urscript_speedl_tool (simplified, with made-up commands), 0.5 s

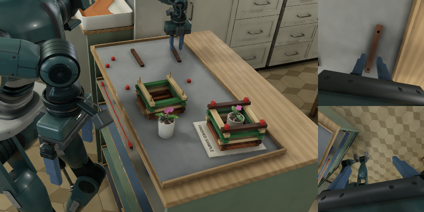R -144 490 467, 0 100 0, -32 0 -95, 110. L 112 727 1387, 0 100 1, 98 0 22, 31. Base. Camera 781, 3 61 79, 100 -5 0

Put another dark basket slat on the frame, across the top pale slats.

right: speedl(in_tool([0.000, 0.000, 0.000, 0.00, 0.00, 0.00]), a=5)
right: rq_move(0)
left: speedl(in_tool([0.014, 0.004, 0.017, 0.00, 0.00, 0.00]), a=5)
left: rq_move(184)
set_base([0.000, 0.000, 0.000])
